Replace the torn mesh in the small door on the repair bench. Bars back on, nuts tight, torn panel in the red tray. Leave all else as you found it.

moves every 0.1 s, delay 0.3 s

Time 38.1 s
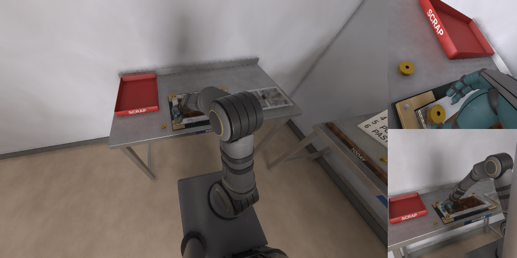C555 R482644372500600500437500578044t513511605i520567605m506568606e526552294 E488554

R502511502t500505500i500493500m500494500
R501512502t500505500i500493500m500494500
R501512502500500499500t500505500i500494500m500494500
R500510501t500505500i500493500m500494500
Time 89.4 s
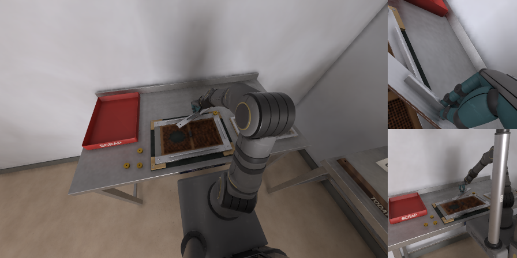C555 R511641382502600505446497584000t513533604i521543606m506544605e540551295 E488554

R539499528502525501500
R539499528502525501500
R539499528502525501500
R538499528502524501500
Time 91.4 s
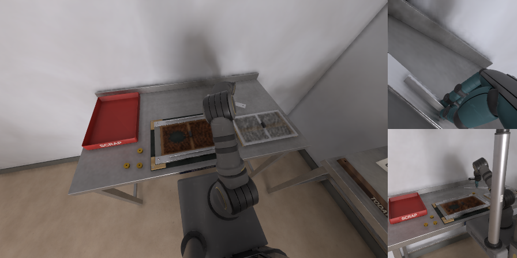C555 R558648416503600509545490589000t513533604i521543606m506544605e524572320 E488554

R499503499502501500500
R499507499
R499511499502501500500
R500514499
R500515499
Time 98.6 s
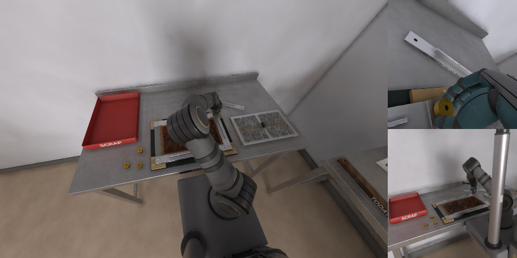C555 R540650388500600500564500577022t513520605i520556606m504553605e503566301 E488554

R515500523t501499499i500508500m500510500
R506500524t503493500i500511500m500513501
R497500520t504491500m501511501
R489500514t504491500m501507500
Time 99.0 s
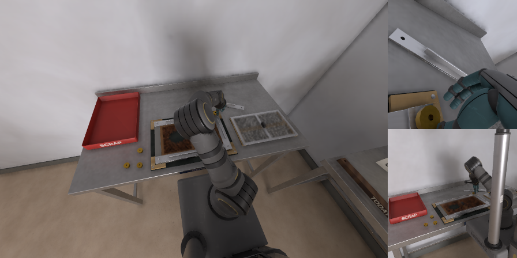C555 R546650392500600500564500577031t510516604i521561606m504558605e507567305 E488554

R483500505t505492500
R481500497t506492500
R483500489t506489500
R489501482t503487500
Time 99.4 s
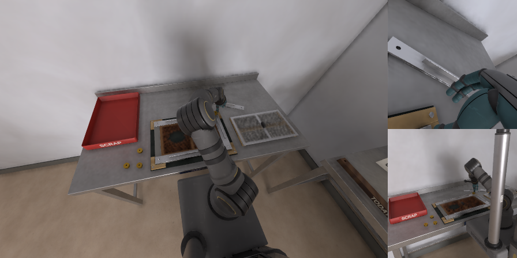C555 R544650397500600500564500577043t511514604i521569606m505569605e506570308 E488554

R498501480t499486500
R507500482t495490500
R514500488t494494500
R517500495t495502500
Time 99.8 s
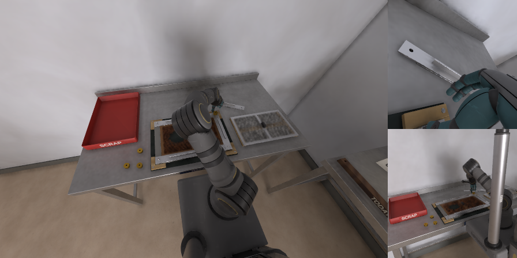C555 R540650394500600500564500577051t519506604i521570606m505570605e504569304 E488554

R518500503t497506500
R516500510t498508500
R511499516t499509500
R504499520t501510500
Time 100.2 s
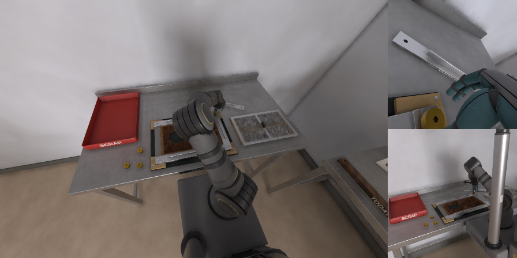C555 R545650391500600500564500577056t513501604i521570606m505570605e506566304 E488554

R495500518t503510501
R487500514t505508501
R483500506
R481500498t506501500
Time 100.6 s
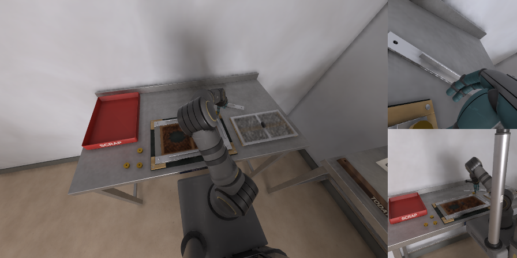C555 R547650396500600500564500577048t509510604i521570606m505570605e508568308 E488554

R484500490t505497500
R488501484t504493501
R495501481t502489501
R503501481t498485501
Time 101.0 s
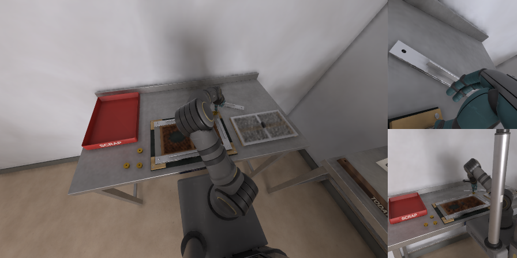C555 R542650396500600500564500577037t514520604i521570606m505570605e505570307 E488554

R512501485t493482501
R518501491t491483500
R522500500t490490500
R519500509t489498500
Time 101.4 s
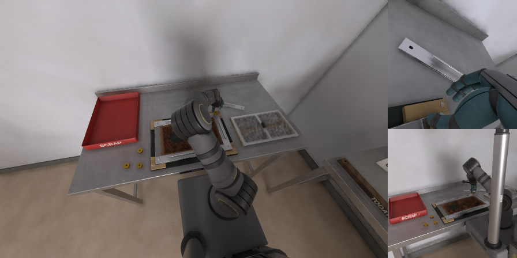C555 R541650391500600500564500577047t524510604i521570606m505570605e505567303 E488554

R512500516t489504500
R505500519t491508500
R496500518t496510500
R489499514t501511500
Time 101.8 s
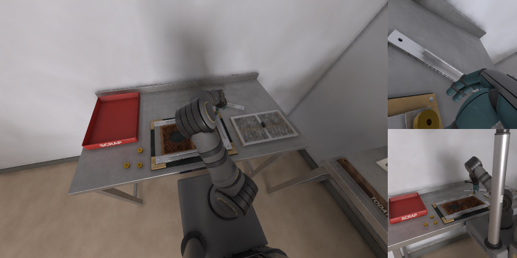C555 R547650393500600500564500577060t510497604i521570606m505570605e508567306 E488554

R484499507t506510501
R481500500t510508501
R482500492t513503501
R485501486500500501500t514497502
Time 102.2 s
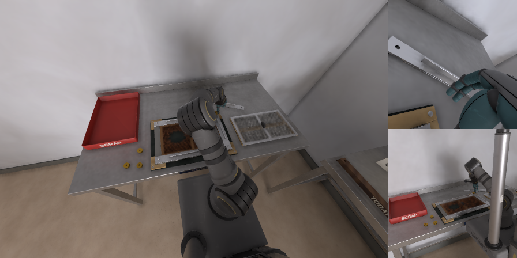C555 R545650397500600500564500577047t500510603i521570606m505570605e507569308 E488554

R492501482t513489502
R500502481t509482503
R508502484t505475503
R514502488t498469503
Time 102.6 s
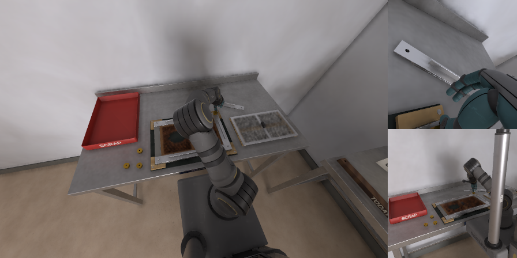C555 R541649394500600500563500577028t515529601i521570606m505570605e505568305 E488554

R517502496t495466502
R517503503t489466501
R514503508t481469500
R508502512t477476499
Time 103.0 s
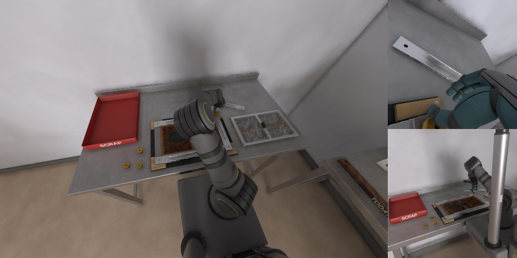C555 R544649392499600501564500577038t534519602i521570606m505570605e507566303 E488554

R500502513t474487499
R493501510t474497500
R489501504t476505501e490507500
R486500497t478510500e488504495
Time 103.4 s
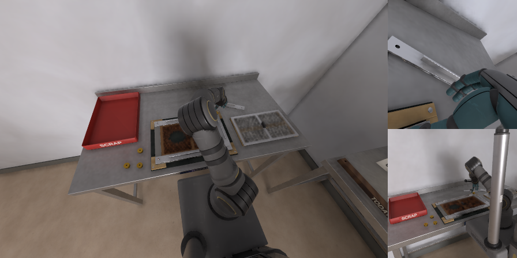C555 R546649396499600500564501576068t529489601i521570606m505570605e509568307 E488554

R487500490t480514499e489499490
R491500484t481515498
R499500481t484512498
R506500481t487510498
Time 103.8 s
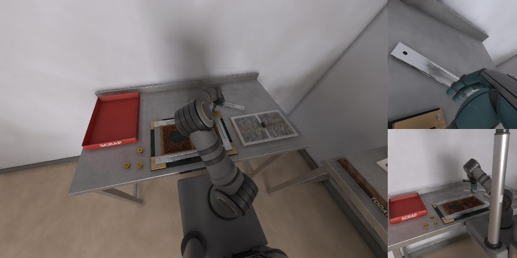C555 R541650397499600500564500577061t513496603i521570606m505570605e505570307 E488554

R514500486
R519500493t495507499
R519499502t501505500
R517500508t510501503
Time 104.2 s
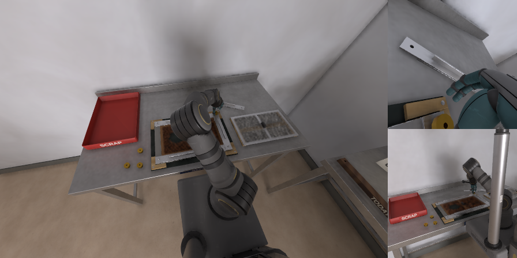C555 R541650391500600500564500577051t500506601i521570606m505570605e504567303 E488554

R511499514t512499503
R505500517t511499503
R497500517
R490500515t505500501
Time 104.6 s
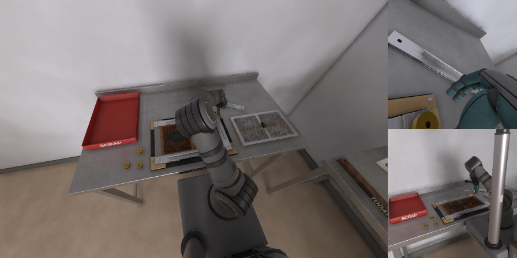C555 R547650393500600500564500577047t506510603i521570606m505570605e508567306 E488554

R484500508t506500500
R481500501t507498500
R482501492t507496500
R486501486t505493500
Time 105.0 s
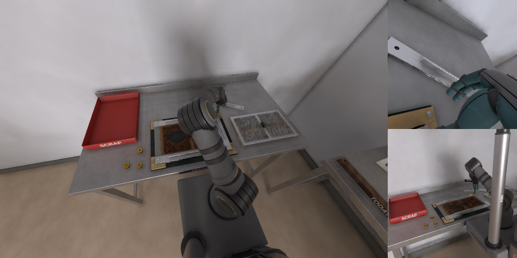C555 R545649397500600500563501577045t509513604i521570606m505570605e507569308 E488554

R493501481t503491501
R501501480t499489501
R504500485t495490500
Rt493492500
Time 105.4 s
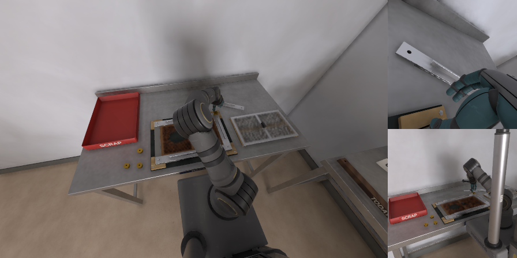C555 R540649394500600500564500577043t519514604i521570606m505570605e505569305 E488554

Rt492496500
Rt492500500
Rt495503500
Rt499506500
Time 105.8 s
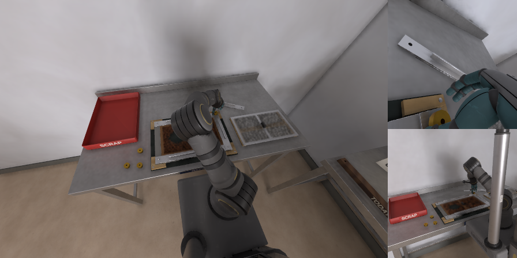C555 R541649391500600500564500577055t516503605i521570606m505570605e505567303 E488554

R501500500t500506500
R506500499t501507500
R512500499t501507500
R517500502t501508500
R519500507t500509500
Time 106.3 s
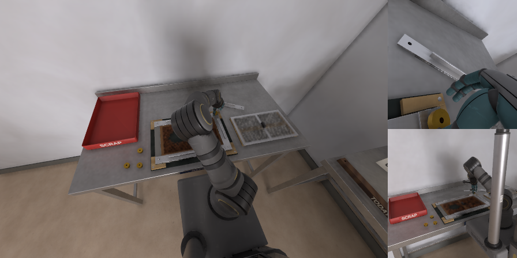C555 R541649391500600500564500577052t512505604i521570606m505570605e505567303 E488554

R515500514t500511500
R509500519t502512500
R500500520
R492500517t504507499
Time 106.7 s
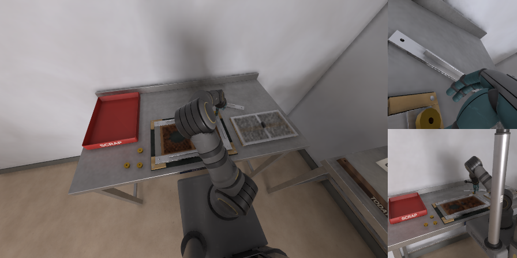C555 R546650392500600500564501577051t510506604i521570606m505570605e508566305 E488554

R486500510t502499500
R483499502t500495500
R484499494t500494501
R486500487t500494500
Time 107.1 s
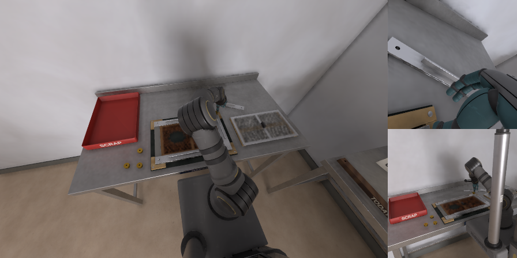C555 R545650397500600500564501577042t513515604i521570606m505570605e507569308 E488554

R488501478t499491501
R489502470t497488500
R493501472t494488500
Rt494493499
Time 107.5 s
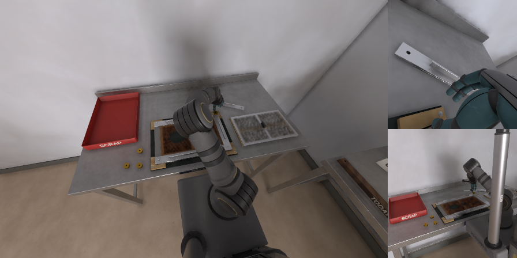C555 R540649394499600500564500577041t517516604i521570606m505570605e505569305 E488554

Rt499500500
R500500499t501503500
Rt501504500
R500500500t501503500
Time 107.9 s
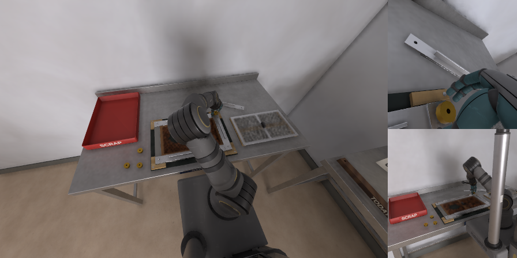C555 R538650388500600500564500577053t511504604i521570606m505570605e503566300 E488554

R500500500500503500500t500504500i499496499m500496500
R500500499500509500500t500506500m500495500
R500499499500512500500i500495500
R500500499500510500500t500505500i500495500m500495500
Rt500504500m500495500
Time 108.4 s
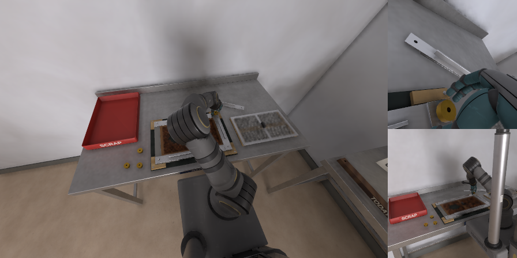C555 R538650388500600500566500575044t513510604i520567605m505567605e502567300 E488554

Rt500504500i500495500
Rt500504500i500496500m500495500
Rt500504500i500496500m500495500
Rt500504500i500496500
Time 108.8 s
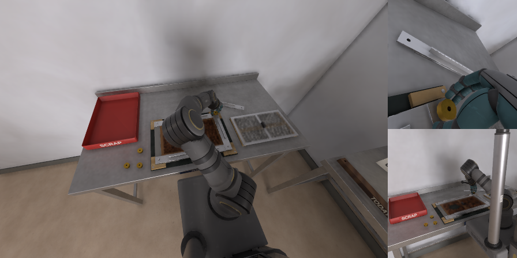C555 R538650387500600500572500569034t513515604i520562605m505561605e499569300 E488554

Rt500504500i500496500m500495500
Rt500504500i500496500m500495500
Rt500504500i500496500m500501500
Rt500501500i500499500m500499499
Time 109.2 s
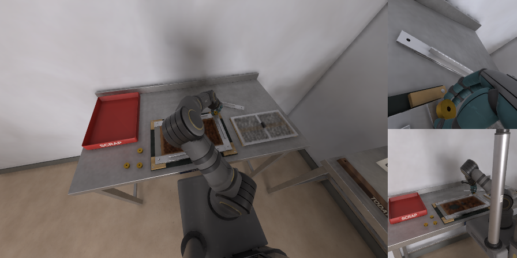C555 R538650387500600500572500569025t513520604i520557605m505557605e499569300 E488554

Rt500505499i499498500m500497499
R501500500500492500500t501508498i499497499m500494498
R501502499499471500500
R501500499499458500500t500508498i500495498m500494498
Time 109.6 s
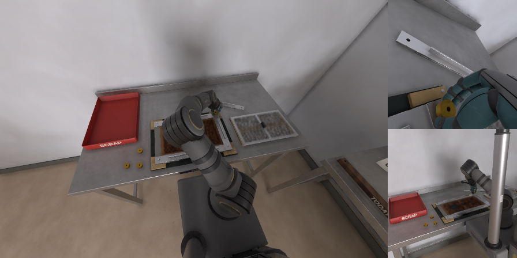C555 R538650387500600500572500569023t513521604i520556606m505557605e499569300 E488554

R501497500500464500500
R500495500501479500500t499509498i499494499m500494499
Rt499511497m499493498
Rt500510498
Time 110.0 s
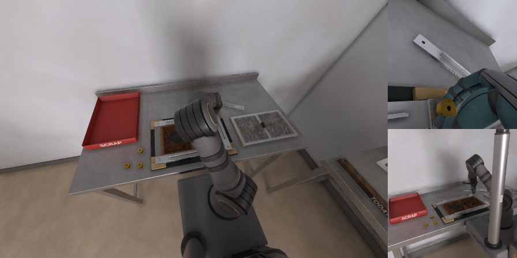C555 R538650387500600499545501589021t514522604i520556605m506556605e512560300 E488554

Rt500508498i500496499m500494498
R500499500
hold
hold
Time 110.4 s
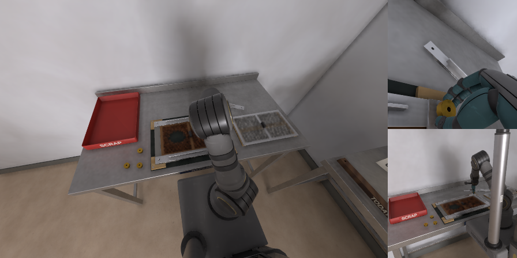C555 R538649387500600500539500592021t513522604i520555605m505556605e515558299 E488554

R501497500
R502494500t501510498i499495499
R508489503t501511497i499494498m499493497
R515486506t501508498i499496499m499494498
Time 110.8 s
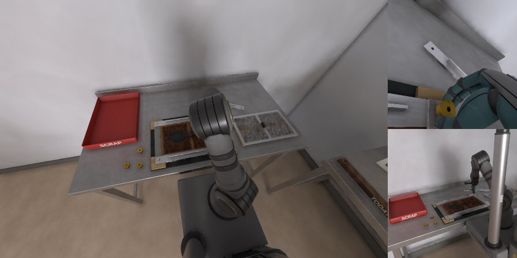C555 R538649387500600500539500592021t513522604i521555605m506556606e515558299 E488554

R528487511
R538491514
R545502516t501510498
R547513517500499500500t501511498i499495499
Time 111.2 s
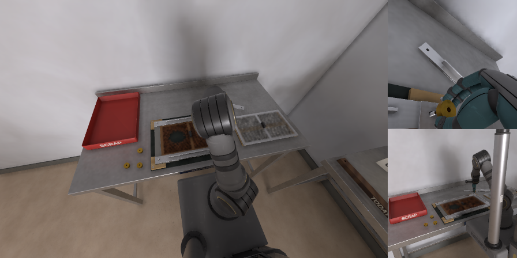C555 R542645389500600500539500592021t513521604i520554605m505555605e518557299 E488554

R541523515t500510498i499496499
R533528512t500509498
R521527507t500510498
R511522504t501512497i499495499m500494498
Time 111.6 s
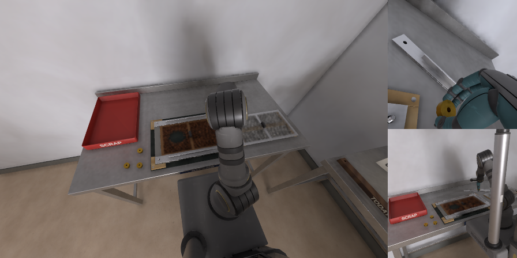C555 R556648394500600499538501592021t513522604i520555605m505555605e527559306 E488554

R504515502t501511497
R501510501t500508498i500497499m500495498
hold
Ri500496499
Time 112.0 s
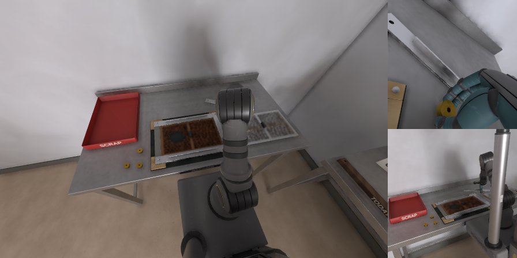C555 R561656396500600499538501593021t513522604i520555605m505555605e532562312 E488554

hold
hold
Rt500505499i499498499m500497499
R500498500t500501500i500500499m500499500
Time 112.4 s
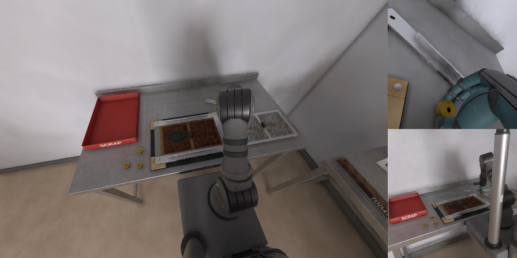C555 R561657396500600500538500593021t513521604i520555605m505555605e532563312 E488554

R500497500t500499500i500501500m500501500
R500494500t500499500i500502500m500502500
R500489500t500498500i500502501m500502500
R500483500t500498500i500503500m500503500
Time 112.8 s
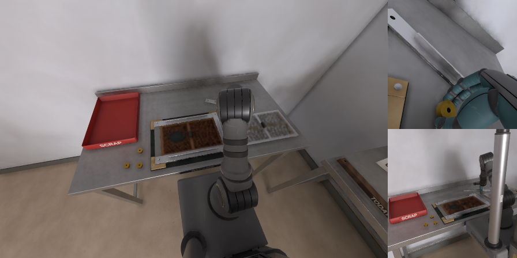C555 R561657396500600500538500593023t513520605i520555605m505556606e532562312 E488554

R500477499500501500500t500496500i500505500m500505500
R499473496500503500500t500498500i500505500
R496471490500508500500
R492472481500514500500
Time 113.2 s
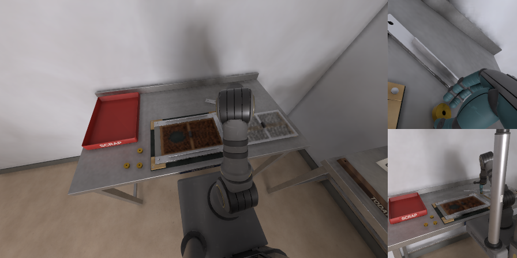C555 R561652396500600500538500592028t512518605i520558605m505559606e531561310 E488554

R486477471500522500500
R481484461499529500500e442502470
R478490455499535500500
R476494451500538499500
